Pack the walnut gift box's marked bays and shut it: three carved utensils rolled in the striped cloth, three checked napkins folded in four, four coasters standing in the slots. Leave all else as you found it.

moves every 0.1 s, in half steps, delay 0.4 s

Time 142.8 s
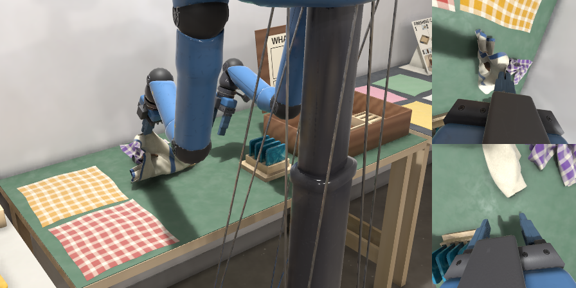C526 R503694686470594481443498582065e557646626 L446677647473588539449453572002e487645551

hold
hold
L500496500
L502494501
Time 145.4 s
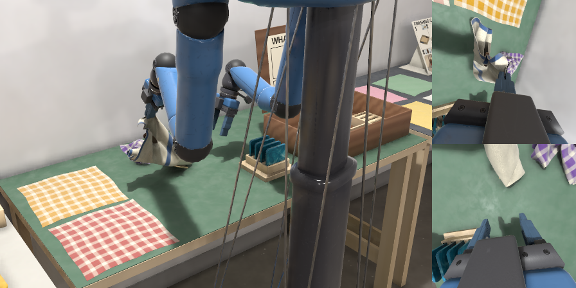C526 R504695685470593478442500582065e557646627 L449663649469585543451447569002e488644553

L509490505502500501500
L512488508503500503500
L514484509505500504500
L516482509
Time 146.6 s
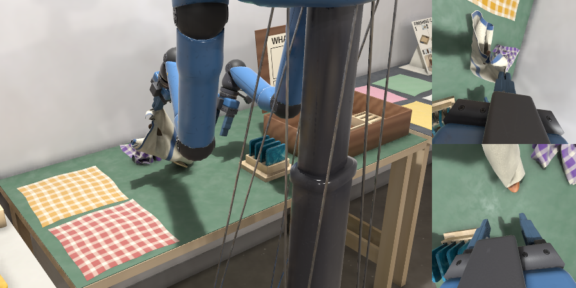C526 R504695685470593478442500582065e557646627 L456658653466581547453441566002e490644554

L518482510505500504500
L517482512505500504500
L517482512505500504500
L515482511505500504500
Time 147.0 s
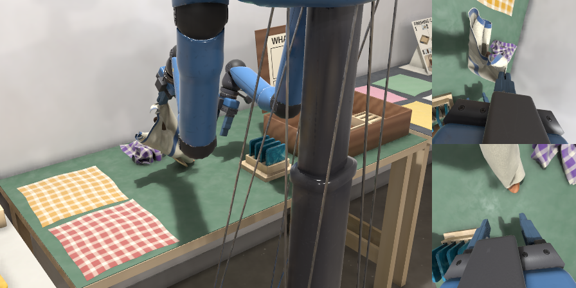C526 R504695685470593478442500582065e557646627 L459654655464579550454439564002e491643556

L515482511505500504500
L515482511505500504500
L514482510505500504500
L514484509505500504500
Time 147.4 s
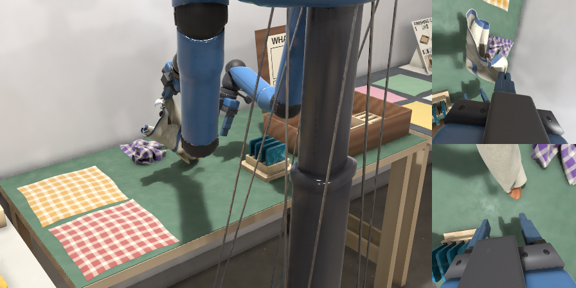C526 R504695685470593478442500582065e557646627 L463650658462576553456435562002e492643557

L511490505
L505494504502500501500
hold
hold
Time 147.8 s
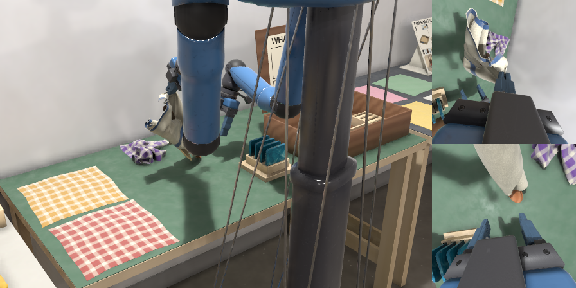C526 R504695685470593478442500582065e557646627 L467646660460573555458432560002e494643558

hold
hold
hold
hold
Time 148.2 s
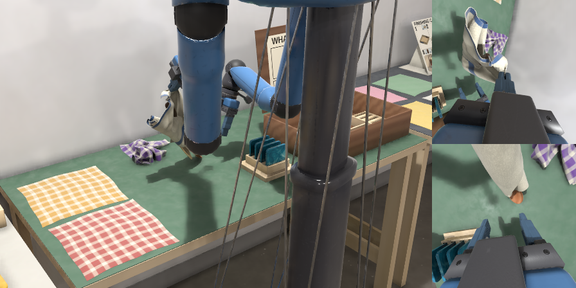C526 R504695685470593478442500582065e557646627 L468645661459572557458430558002e494642559

hold
hold
L499496497
L497496497
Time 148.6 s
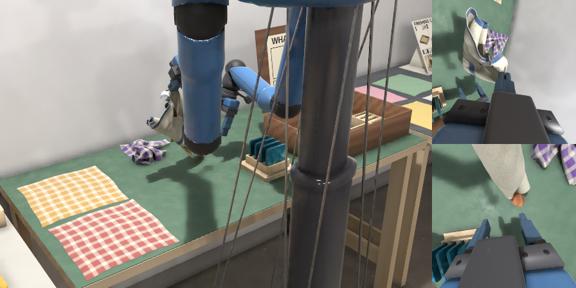C526 R504695685470593478442500582065e557646627 L468645661459572557458430558002e494642559

L494494494502500501500
L491490489
L487488488
L485486487501500503500
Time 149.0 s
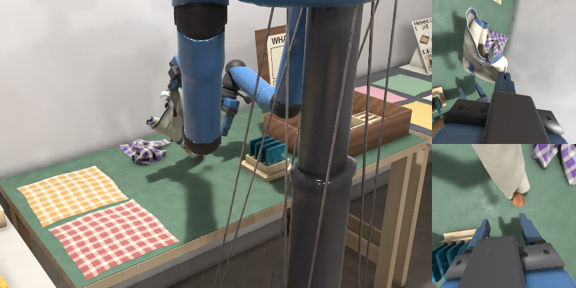C526 R504695685470593478442500582065e557646627 L468644661459572557458430558002e494642559

L486486485
L486488485502500501500
L486488485502500501500
L486490485501500503500
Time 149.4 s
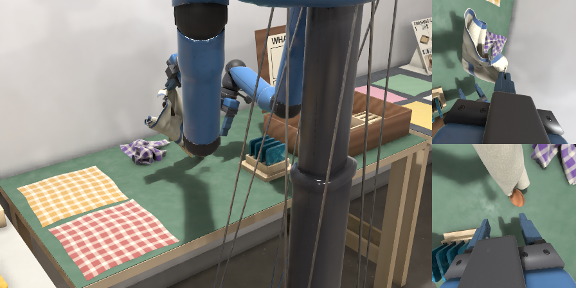C526 R504695685470593478442500582065e557646627 L465642659459571557459430558002e493643558

L486490485
L484492485502500501500
L484492485
L484494485
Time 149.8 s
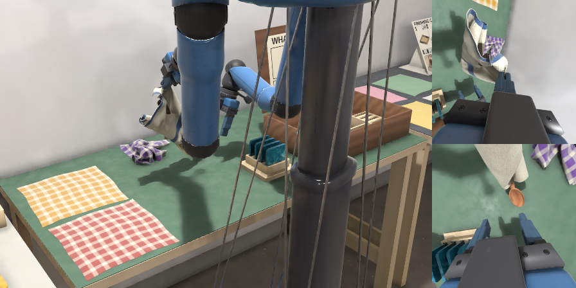C526 R504695685470593478442500582065e557646627 L462640656459570558460429557002e493643556

L486496485
L484496485
L484496483
L484496483
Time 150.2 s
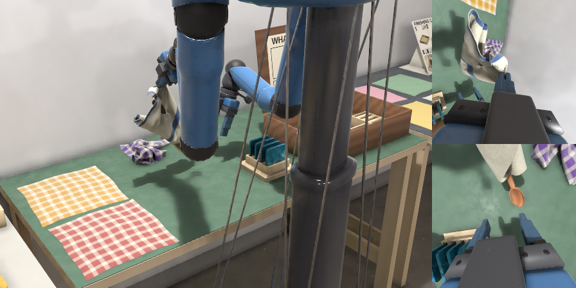C526 R504695685470593478442500582065e557646627 L459638653458569559460428557002e492644554

L484496485
L484498485
L484498483
L484496483
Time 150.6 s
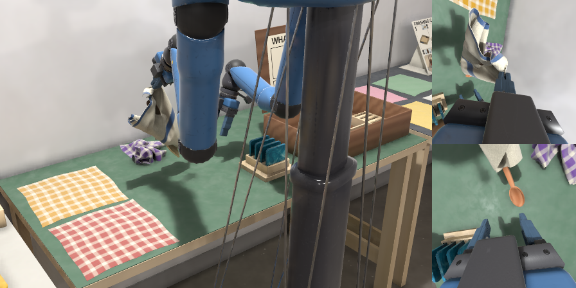C526 R504695685470593478442500582065e557646627 L455638649458569559460428557002e491645552

L486498485
L487498488
L490498491
L495498494
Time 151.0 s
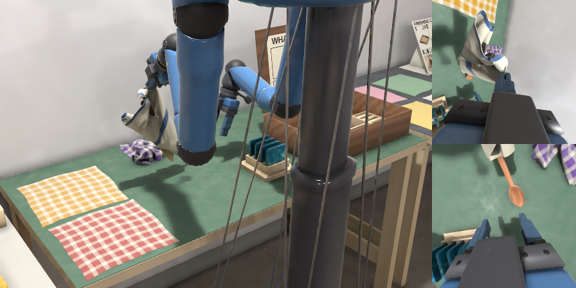C526 R504695685470593478442500582065e557646627 L451637645458569559460428557002e490645550

L499498497
hold
hold
hold
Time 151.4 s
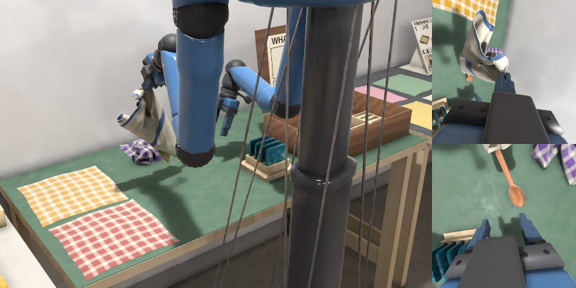C526 R504695685470593478442500582065e557646627 L449637643458569559460428557002e490646548

hold
hold
hold
hold
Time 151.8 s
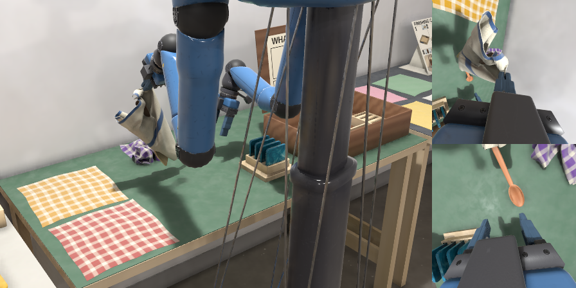C526 R504695685470593478442500582065e557646627 L449637643458569559460428557002e490646548

hold
L497500497
L494500492
L490500486
L484502483
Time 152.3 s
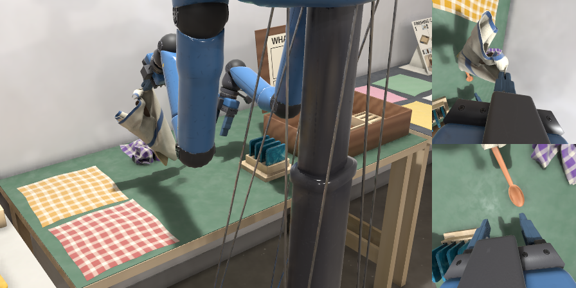C526 R504695685470593478442500582065e557646627 L449637643458569559460428557002e490646548

L480504477
L477504474
L479504475
L479504473
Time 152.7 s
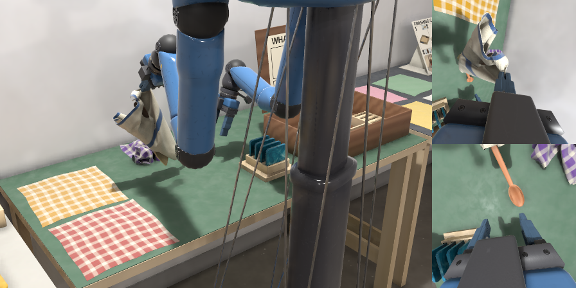C526 R504695686470593478442500582065e557646627 L447637641458569559460428557002e489646547

L481502473
L483502474
L489502474
L498498474
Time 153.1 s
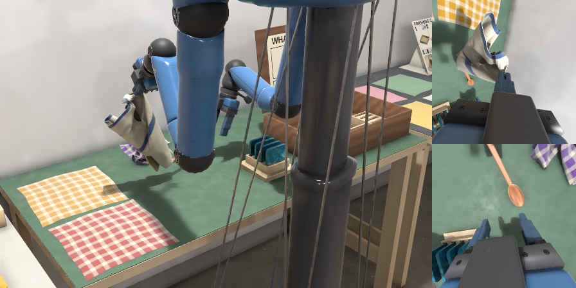C526 R504695685470593478442500582065e557646627 L442639636458569559460428557002e489647543

L506496475501500503500
L514498475
L520494477504500501500
L524492478
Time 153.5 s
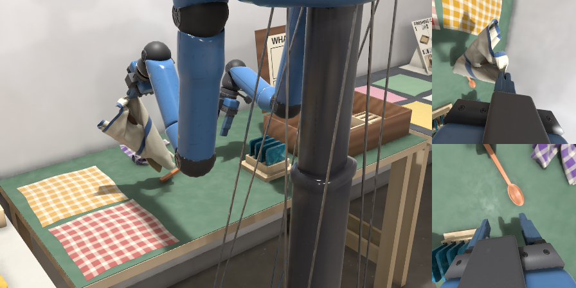C526 R504695685470593478442500582065e557646627 L439639630458569559460428557002e490647539

L525494480502500501500
L526494483501500503500
L529494488
L530494492502500501500
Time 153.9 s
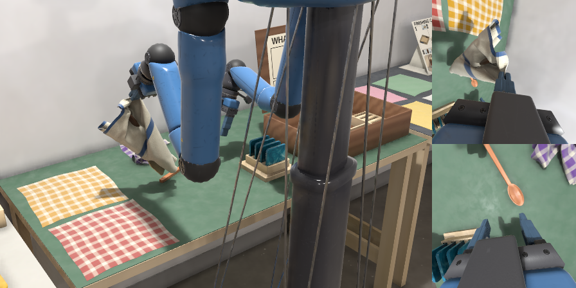C526 R504695685470593478442500582065e557646627 L442638624458568560461427555002e492648533

L532494497502500501500
L534496500502500501500
L534496504502500501500
L536496505502500501500
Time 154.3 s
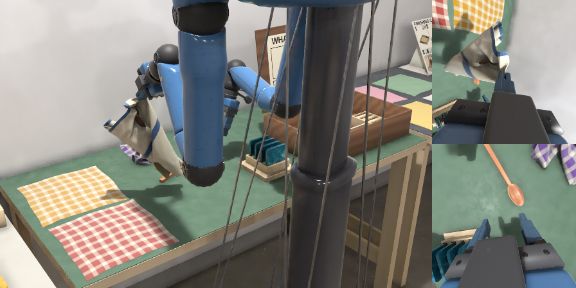C526 R504695685470593478442500582065e557646627 L448637621457567561462426555002e495648528

L536494505502500501500
L534494506
L534496506502500501500
L534496506
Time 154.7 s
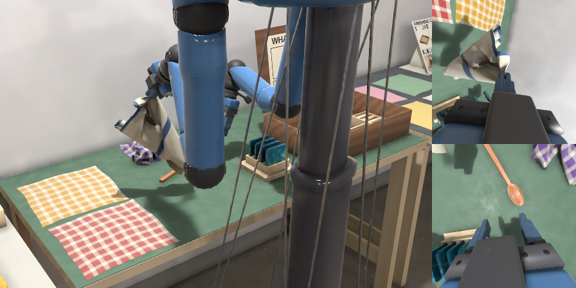C526 R504695685470593478442500582065e557646627 L455636621456566561462425554002e496648526

L532496504502500501500
L528496504
L518498503
L512498502
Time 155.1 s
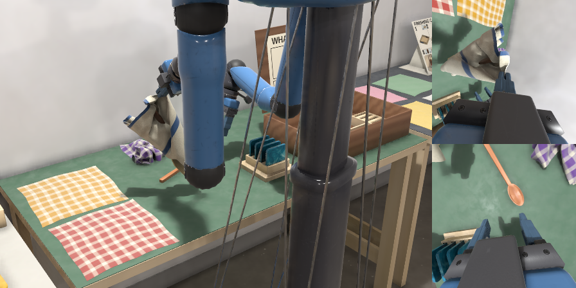C526 R504695685470593478442500582065e557646627 L463635623456565562462424553002e495648525

hold
hold
hold
hold
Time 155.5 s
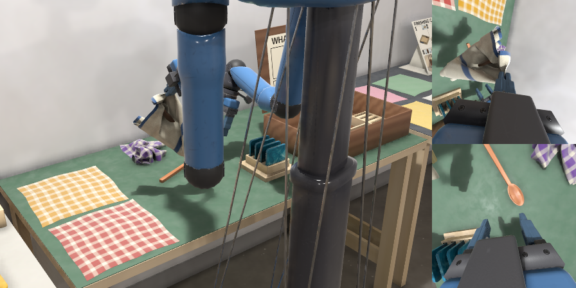C526 R504695685470593478442500582065e557646627 L468635623456564562462424552002e495648526

R500498492499500502500
R503494484497500503500
R505488470495500509500
R507482458492500512500
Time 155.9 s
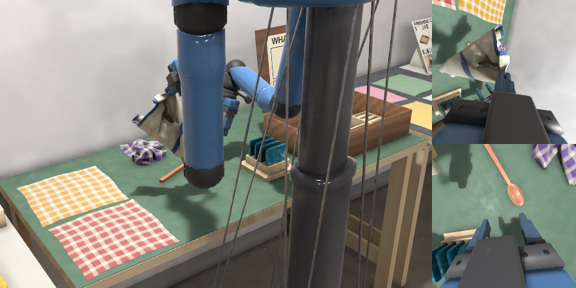C526 R504695685470593478442500582065e557646627 L469635623456564562462424552002e495648526

R510478447490500514500
R512476441489500515500
R511476438486500517500
R511474438486500517500
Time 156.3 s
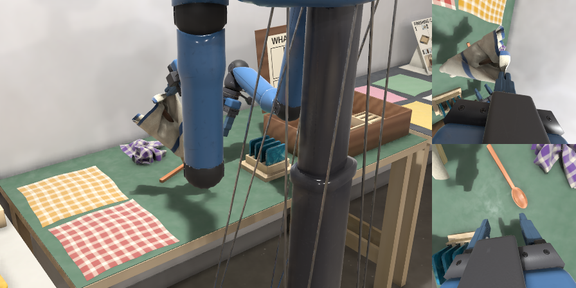C526 R505693681465591476442500582065e559646624 L469635623456565562462424552002e495648526

R511476445489500515500
R508482452490500512500
R506488468493500508500
R504492480496500507500
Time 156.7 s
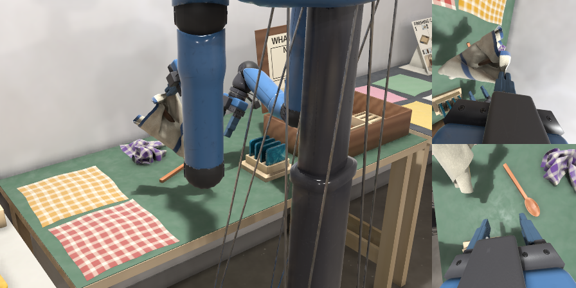C526 R507688668455583468443500582065e564648614 L469635623456564562462424552002e495648526

hold
R501498498
hold
hold
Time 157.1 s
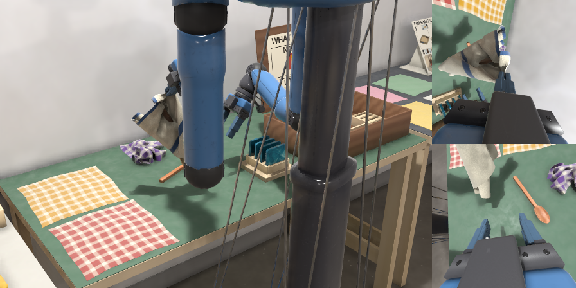C526 R509684659448578464443500582065e567648606 L469635623456564562462424552002e495648526

hold
R501500498
hold
hold
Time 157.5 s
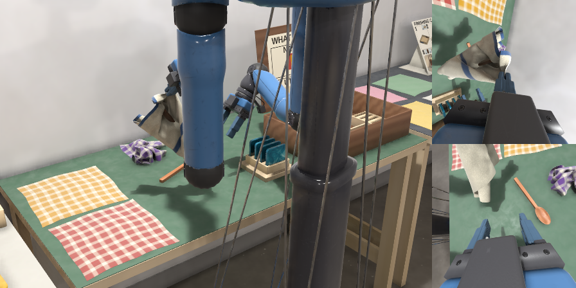C526 R509684658447577464443499582065e568648605 L469635623456564562462424552002e495648526

hold
hold
hold
hold
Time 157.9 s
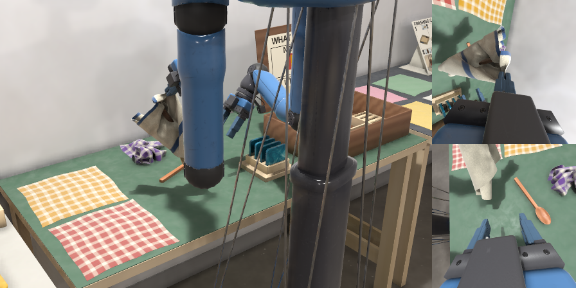C526 R509684658447577464443500582065e568648605 L469635623456564562462424552002e495648526

hold
hold
hold
hold
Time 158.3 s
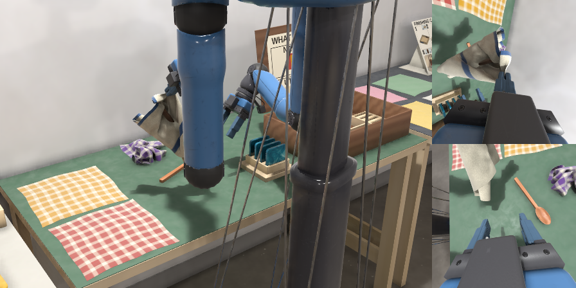C526 R509684658447577464443500582065e568648605 L469635623456564562462424552002e495648526

hold
hold
hold
hold
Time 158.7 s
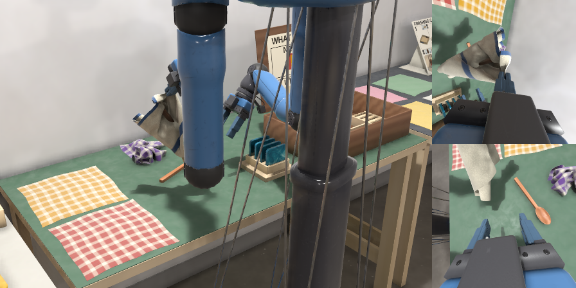C526 R509684658447577464443500582065e568648605 L469635623456564562462424552002e495648526

R503500497501500496500 L504500499
R511498493504500493500 L511502497
R519498487507500490500 L521506492
R527496481511500485500 L531510489
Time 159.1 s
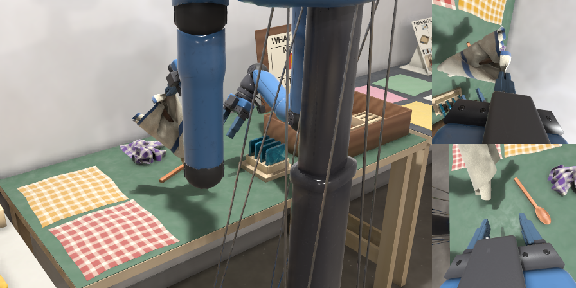C526 R509684658447577464443500582065e568648605 L469635623456564562462424552002e495648526

R534496477514498481500 L538512486498500499500
R539494474515498478500 L542512486
R542494473516500476500 L544514486
R541494475515500478500 L540514487499502497500
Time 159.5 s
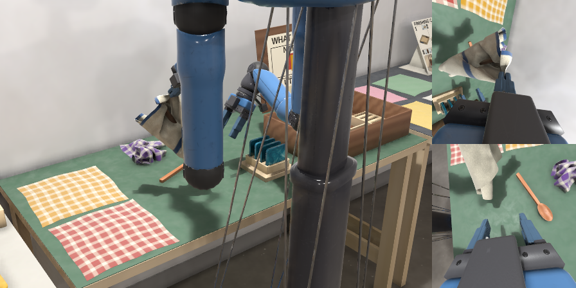C526 R512684656452581467443500582065e569648603 L472636622455564562462424552002e495648524

R536496478514500481500 L526508491
R529496482514500483500
R518496489507500490500
L500500500
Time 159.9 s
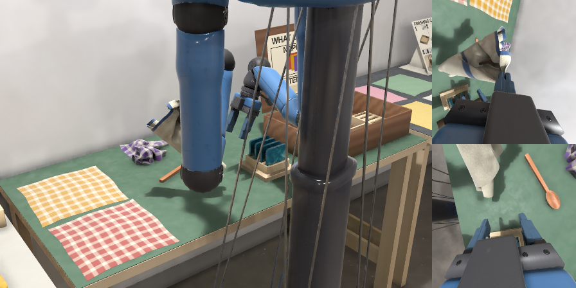C526 R520683650467592477442500582065e573647595 L481639619456565562462424553002e494648521

hold
hold
hold
hold
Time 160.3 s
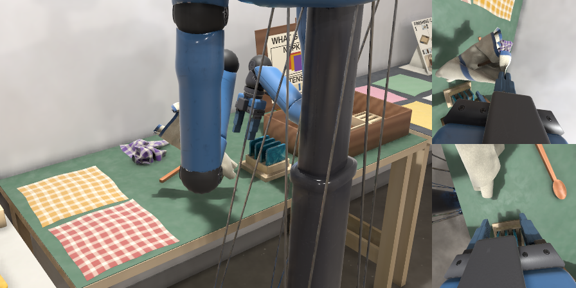C526 R526682647477596484442500582065e577646589 L483640618457566562462425554002e493648520

hold
hold
hold
hold
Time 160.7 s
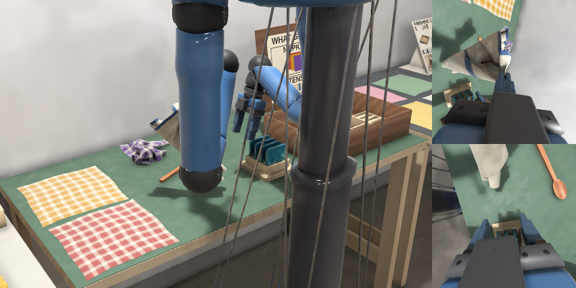C526 R526682647477596484442500582065e577646589 L483640619457566561462425554002e493648520

hold
hold
hold
hold
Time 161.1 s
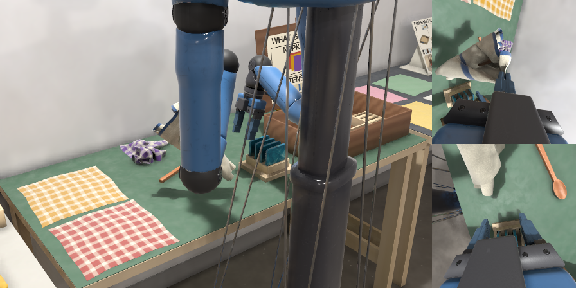C526 R526682647477596484442500582065e577646589 L483640618457566561462425554002e493648520

hold
hold
hold
hold
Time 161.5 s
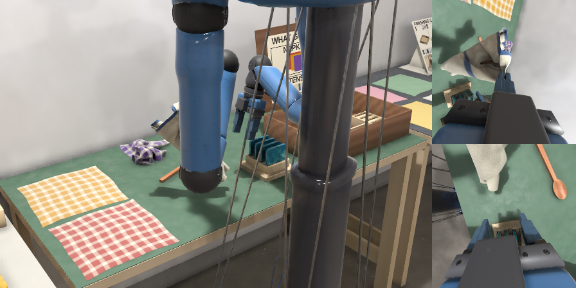C526 R526682647477596484442500582065e577646589 L483640618457566561462425554002e493648520

hold
hold
hold
hold
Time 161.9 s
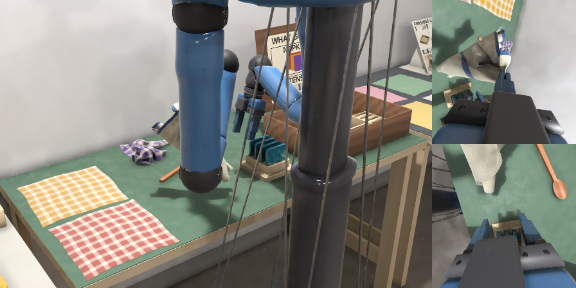C526 R526682647477596484442500582065e577646589 L483640618457566561462425554002e493648520

hold
hold
hold
hold
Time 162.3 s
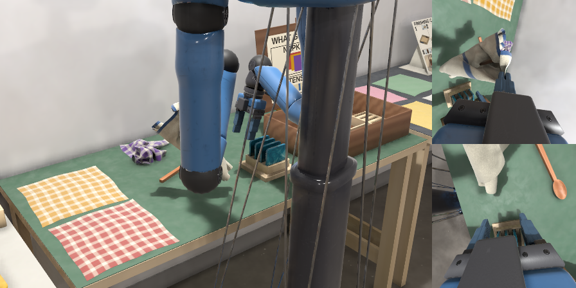C526 R526682647477596484442500582065e577646589 L483640618457566561462425554002e493648520

hold
hold
hold
hold
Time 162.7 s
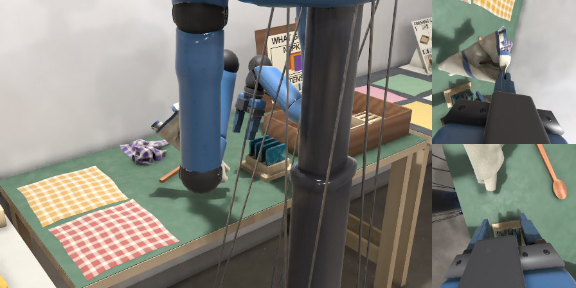C526 R526682647477596484442500582065e577646589 L483640618457566561462425554002e493648520

hold
hold
hold
hold
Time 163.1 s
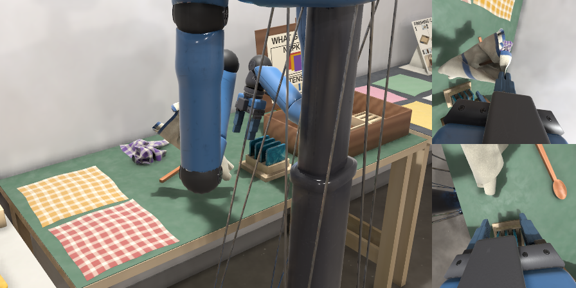C526 R526682647477596484442500582065e577646589 L483640618457566561462425554002e493648520

hold
hold
hold
hold
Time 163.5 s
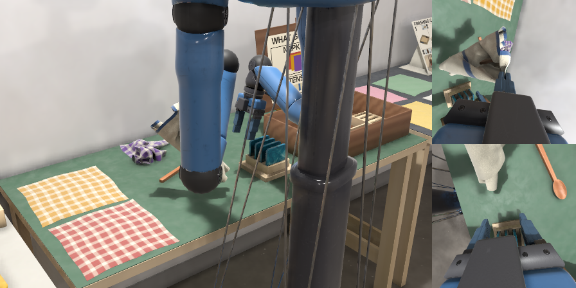C526 R526682647477596484442500582065e577646589 L483640618457566561462425554002e493648520

hold
hold
hold
hold
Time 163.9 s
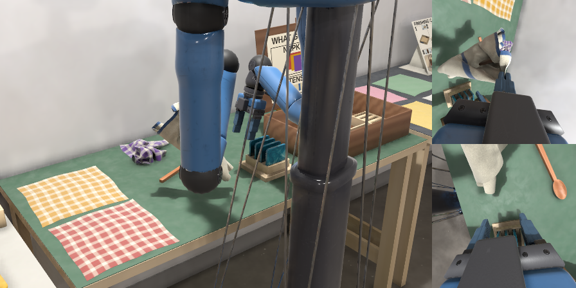C526 R526682647477596484442500582065e577646589 L483640618457566561462425554002e493648520

hold
hold
hold
hold
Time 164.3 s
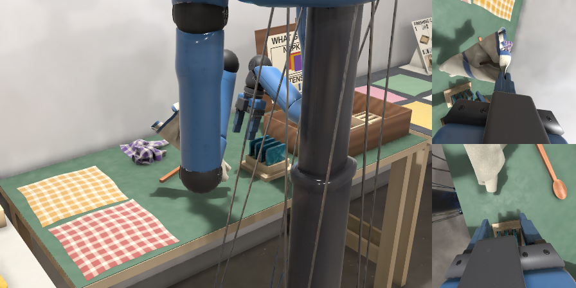C526 R526682647477596484442500582065e577646589 L483640618457566561462425554002e493648520

hold
hold
hold
hold
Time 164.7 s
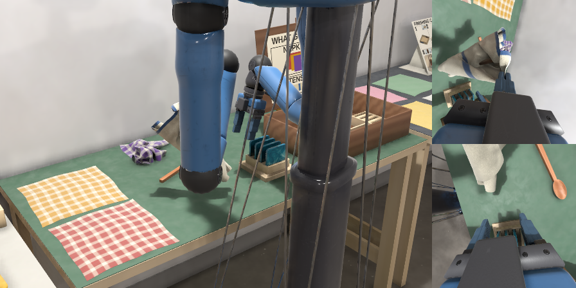C526 R526682647477596484442500582065e577646589 L483640618457566561462425554002e493648520

hold
hold
hold
hold
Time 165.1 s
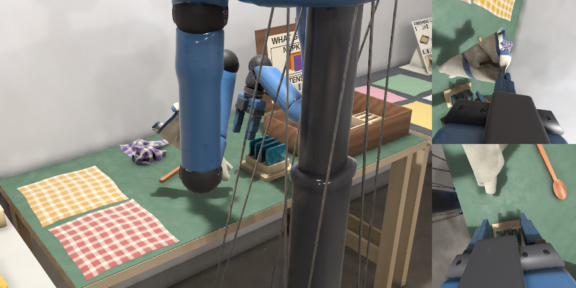C526 R526682647477596484442500582065e577646589 L483640618457566561462425554002e493648520

hold
hold
hold
hold
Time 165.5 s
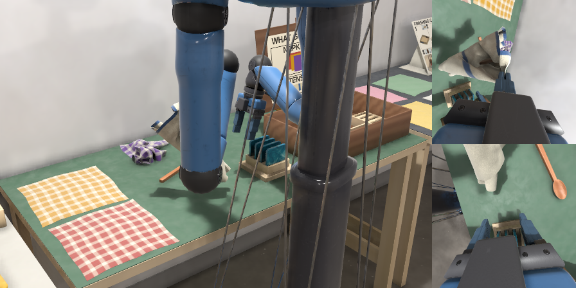C526 R526682647477596484442500582065e577646589 L483640618457566561462425554002e493648520

hold
hold
hold
hold
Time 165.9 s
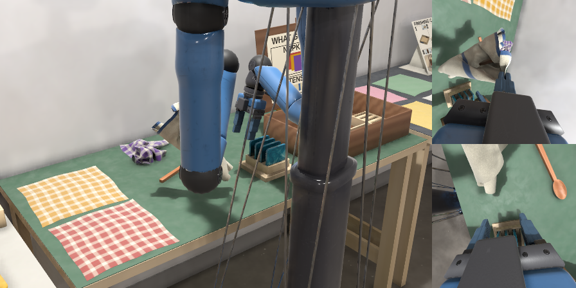C526 R526682647477596484442500582065e577646589 L483640618457566561462425554002e493648520

hold
hold
hold
hold
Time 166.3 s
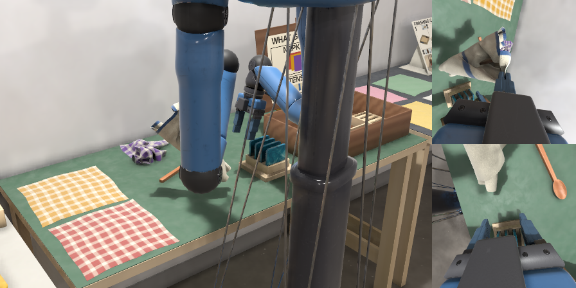C526 R526682647477596484442500582065e577646589 L483640618457566561462425554002e493648520

hold
hold
L498504499
L498510499498498499500
